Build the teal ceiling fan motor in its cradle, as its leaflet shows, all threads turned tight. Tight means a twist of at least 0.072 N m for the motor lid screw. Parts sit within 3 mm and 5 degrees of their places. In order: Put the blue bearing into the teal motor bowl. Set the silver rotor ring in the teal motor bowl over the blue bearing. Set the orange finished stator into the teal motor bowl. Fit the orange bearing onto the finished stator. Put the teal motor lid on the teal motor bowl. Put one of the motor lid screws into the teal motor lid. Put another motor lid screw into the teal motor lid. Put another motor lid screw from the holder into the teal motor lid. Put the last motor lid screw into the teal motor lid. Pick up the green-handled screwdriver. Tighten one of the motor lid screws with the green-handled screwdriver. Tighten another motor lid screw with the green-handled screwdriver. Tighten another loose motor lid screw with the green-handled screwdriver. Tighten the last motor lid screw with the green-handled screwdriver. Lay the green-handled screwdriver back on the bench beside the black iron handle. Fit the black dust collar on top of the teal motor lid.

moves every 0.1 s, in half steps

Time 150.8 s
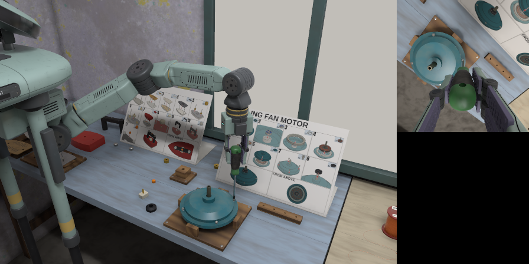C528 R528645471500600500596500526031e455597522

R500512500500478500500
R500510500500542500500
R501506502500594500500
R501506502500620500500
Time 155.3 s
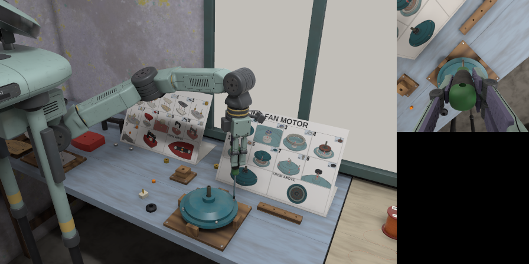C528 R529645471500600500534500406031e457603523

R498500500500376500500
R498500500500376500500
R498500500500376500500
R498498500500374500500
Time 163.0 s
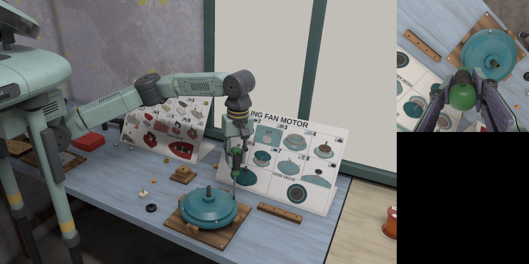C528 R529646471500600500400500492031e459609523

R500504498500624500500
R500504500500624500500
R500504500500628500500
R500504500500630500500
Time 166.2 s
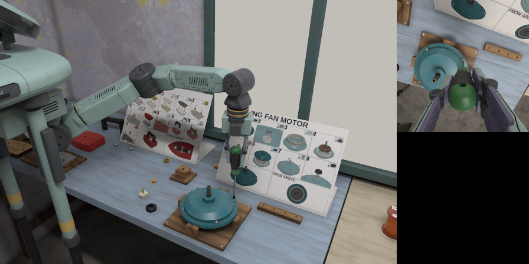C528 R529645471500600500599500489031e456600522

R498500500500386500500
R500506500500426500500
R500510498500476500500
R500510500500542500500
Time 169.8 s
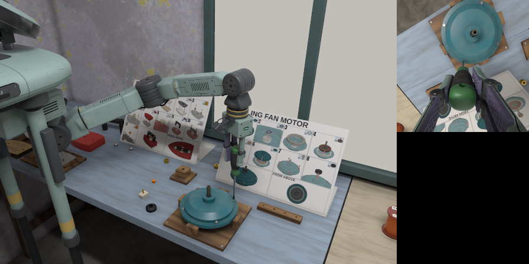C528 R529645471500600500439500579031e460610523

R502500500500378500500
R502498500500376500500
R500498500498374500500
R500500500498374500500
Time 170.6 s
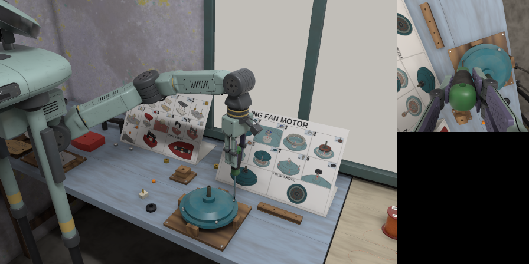C528 R529645471500600500433500426031e458606523

R500500502500376500500
R500500502500376500500e498496500
R500498500500376500500
R500500500500374500500
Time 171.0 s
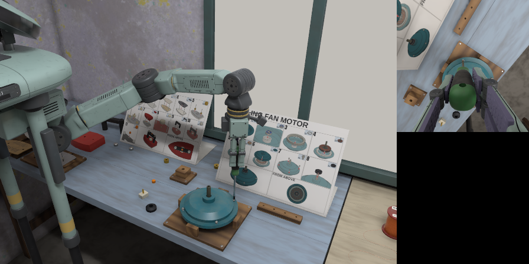C528 R529646471500600500513500401031e458605523

R498498500500376500500
R498500500500374500500
R498498500500378500500
R498500500500374500500
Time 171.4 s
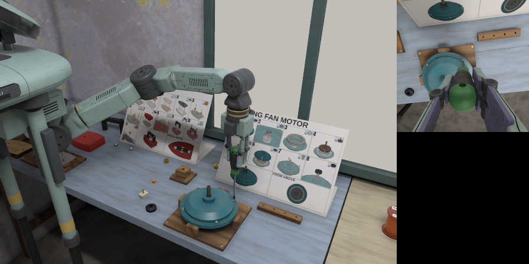C528 R529645471500600500585500447031e456602523

R498500500500378500500
R500500500498378500500
R500500500498384500500
R500506500500422500500
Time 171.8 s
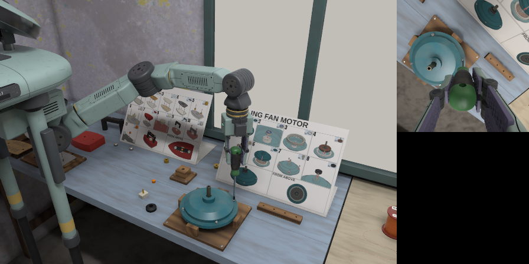C528 R528646471500600500597500526031e455599522

R500510500500476500500
R500510500500542500500
R502504500500592500500
R502504500500620500500
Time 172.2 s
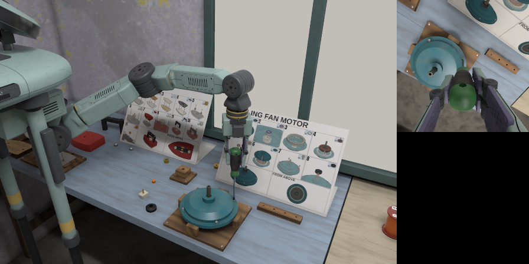C528 R528647471500600500600500491031e456600523

R502504500500626500500
R502504500500626500500
R502504500500628500500
R502504500500628500500
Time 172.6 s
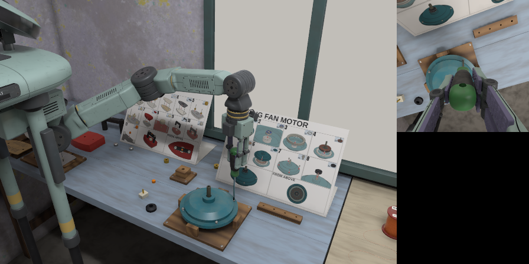C528 R529647471500600500556500417031e457603523

R502504500498626500500
R502504500498626500500
R502504500498628500500
R502504500500626500500
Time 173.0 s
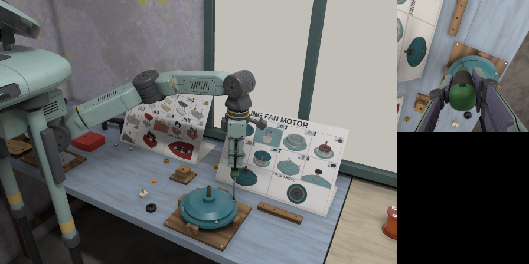C528 R529647471500600500472500404031e458606523

R502504499500626500500
R500504498500624500500
R500504500498626500500
R500504500498628500500
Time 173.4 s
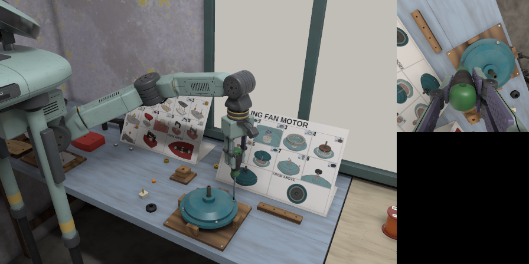C528 R529647471500600500409500458031e459608523

R500504500498628500500
R500504498500628500500
R500504498500626500500
R500504500498624500500
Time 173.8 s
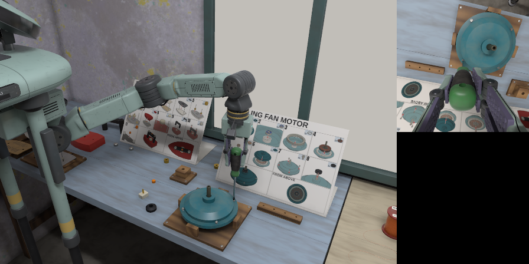C528 R529647471500600501410500544031e460610523

R500504500498628500500
R500504500498628500500
R500504500500618500500
R500504500500580500500
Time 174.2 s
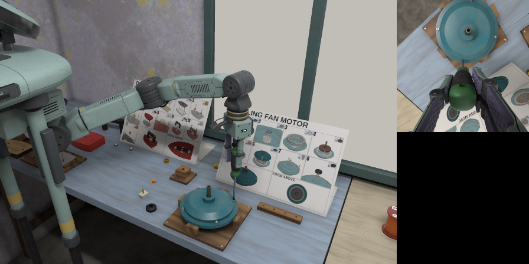C528 R529647471500600500472500596031e460611523

hold
hold
hold
R500498500498502500500
R500492500498494500500
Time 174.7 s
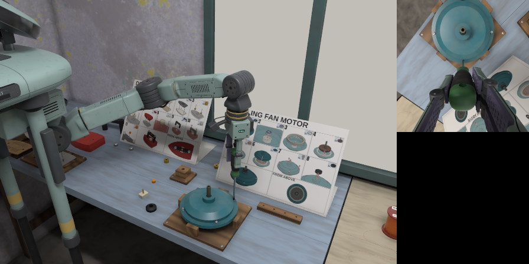C528 R529647471500600500477500597031e460612523

R500490500500452500500
R500494500500406500500
R502500500500380500500
R502500500498374500500
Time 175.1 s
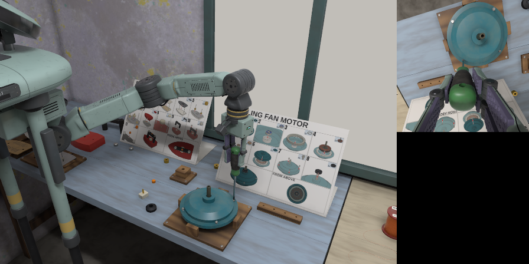C528 R529646471500600500423500564031e460610523

R502498500500378500500
R500498502500378500500
R500500500500374500500
R500500502500376500500
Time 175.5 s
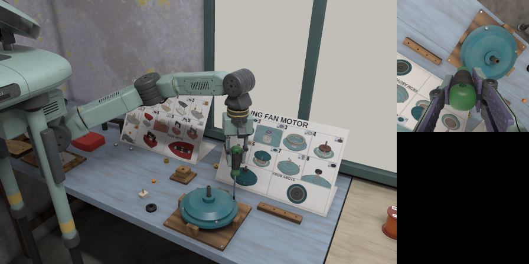C528 R529646471500600500402500482031e459608523

R500500502500376500500
R501498502500374500500
R500500500500376500500
R500500500500378500500
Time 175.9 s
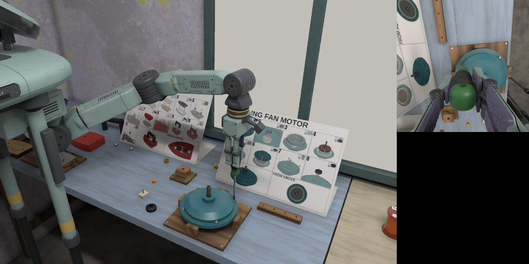C528 R529646471500600500451500413031e458606523

R500500500500376500500
R500498502498378500500
R500498502500376500500
R498500501500376500500
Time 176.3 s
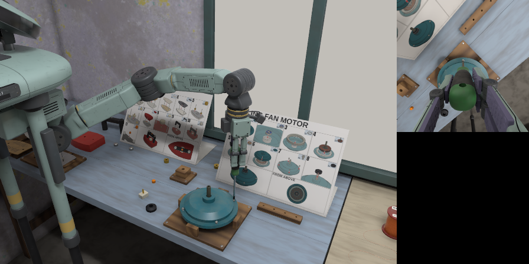C528 R529646471500600500535500406031e457603523

R499500498500374500500
R498500500500376500500e498492500
R498498500500374500500
R498500500500374500500
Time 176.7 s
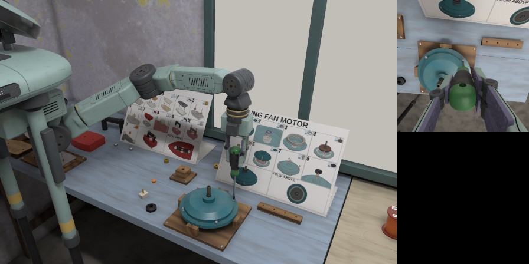C528 R528646471500600500594500466031e456601523

R500500500500376500500
R500500500500382500500
R500506498500426500500
R500510500500476500500
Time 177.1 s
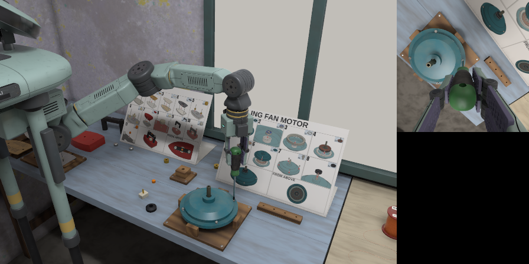C528 R528646471500600500595500531031e455598522

R500510500500540500500
R500504502500586500500
R502504500500610500500
R502504500500618500500
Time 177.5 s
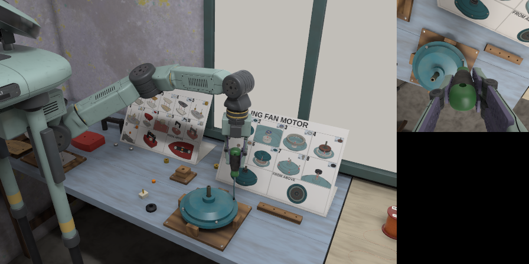C528 R529647471500600500597500474031e456600523

R502504500500616500500
R502504500500618500500
R502504500500618500500
R502504500500616500500
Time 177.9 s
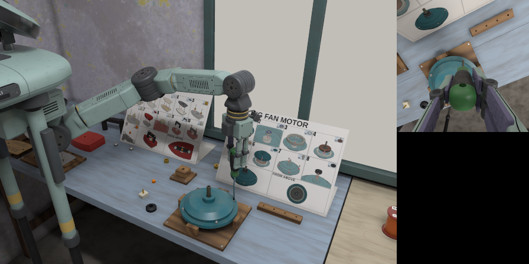C528 R529647471500600500547500412031e457603523

R502504500500616500500
R502504500500616500500
R502504500498618500500
R502504500498618500500
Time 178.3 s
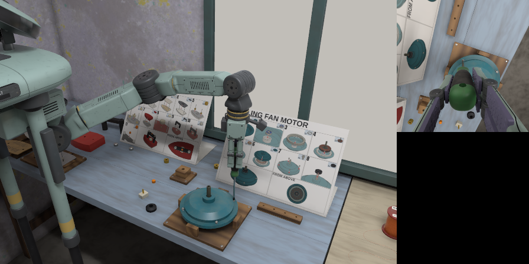C528 R529647471500600500469500405031e458606523

R502504500500616500500
R500504498500618498500
R500504498500618500500
R500504500498616500500
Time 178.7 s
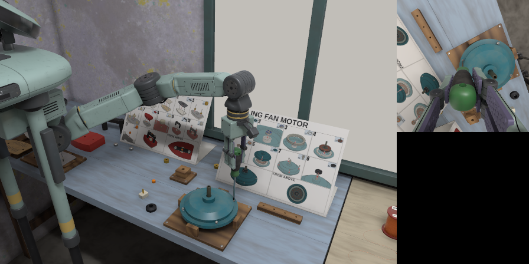C528 R529647471500600501410500457031e459608523

R500504500498618500500
R500504500498614500500
R500504498500602500500
R500504498500582500500
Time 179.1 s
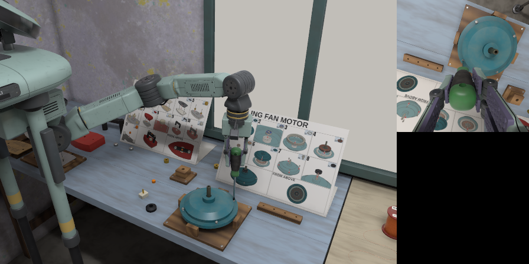C528 R529647471500600500404500528031e459610524

R500504500500550500500
hold
hold
hold
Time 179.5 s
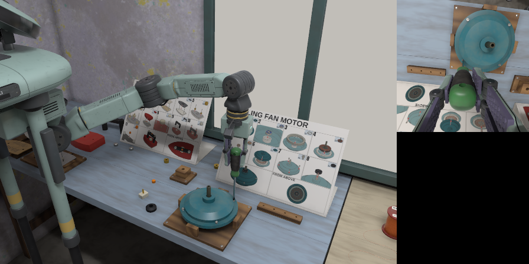C528 R529647471500600500409500542031e460610524

R502504500498532500500
R500504500498564501500
R500504500500578500500
R500504498500576500500
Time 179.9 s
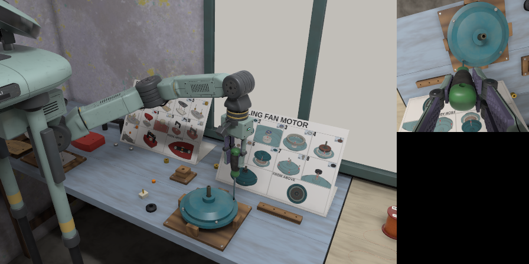C528 R529647471500600500433500574031e460611524

R500504500500550500500
hold
R500504500498506500500
hold
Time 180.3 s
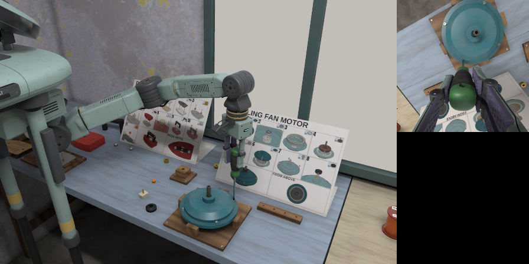C528 R529647471500600500445500583031e460611524

hold
R500504500500528502500
R500504500500554502500
R500504500500568502500
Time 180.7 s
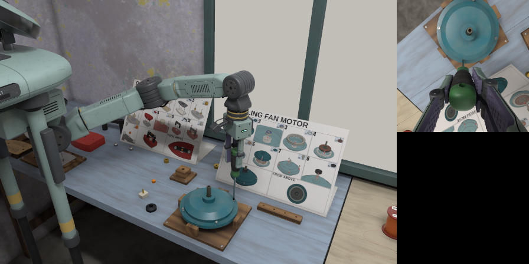C528 R529647471500600500466500594031e460611524

R500504500500566500500
R500504500500544500500
hold
hold
